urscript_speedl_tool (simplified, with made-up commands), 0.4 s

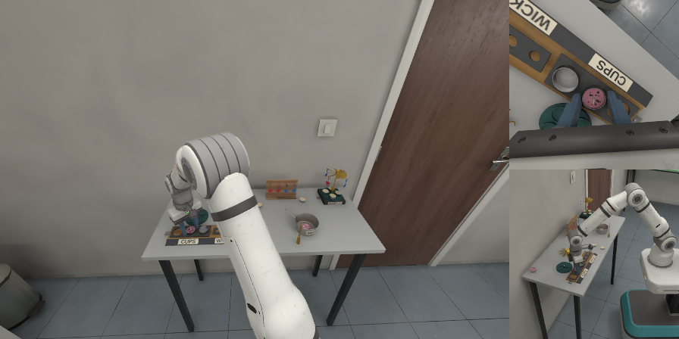R -255 599 531, 1 100 -1, -73 0 -69, 40. Camera 625, 0 52 85, 100 0 0

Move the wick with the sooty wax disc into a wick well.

speedl(in_tool([0.000, 0.000, -0.023, 0.00, 0.00, 0.00]), a=5)
rq_move(162)
